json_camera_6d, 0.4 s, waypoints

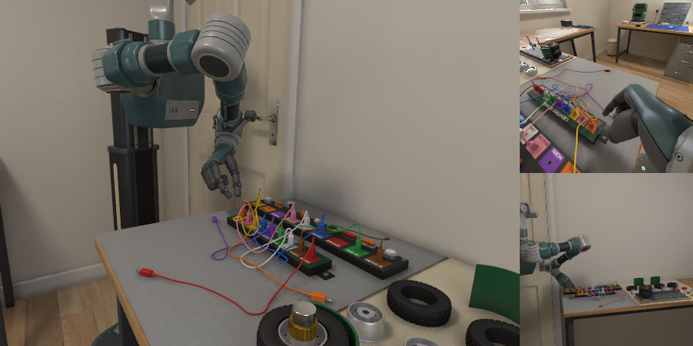R -67 47 794, 40 88 -24, -65 9 -76, 7, tips 15 31 125, 15 62 125, 6 44 74, -10 40 66, -21 39 59. Base. Camera 293, 3 -98 -21
{"arm": {"position": [-0.067, 0.047, 0.794], "rotation": [0.649, -0.460, -0.606, -0.647, 0.085, -0.757], "gripper": 0.007, "thumb": [0.015, 0.031, 0.125], "index": [0.015, 0.062, 0.125], "middle": [0.006, 0.044, 0.074], "ring": [-0.010, 0.040, 0.066], "little": [-0.021, 0.039, 0.059]}, "base": [0.000, 0.000, 0.000]}

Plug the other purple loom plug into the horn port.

{"arm": {"position": [-0.074, 0.019, 0.786], "rotation": [0.652, -0.142, -0.745, -0.743, 0.078, -0.665], "gripper": 0.007, "thumb": [0.015, 0.031, 0.125], "index": [0.015, 0.062, 0.126], "middle": [0.006, 0.044, 0.074], "ring": [-0.010, 0.040, 0.066], "little": [-0.022, 0.039, 0.058]}, "base": [0.000, 0.000, 0.000]}
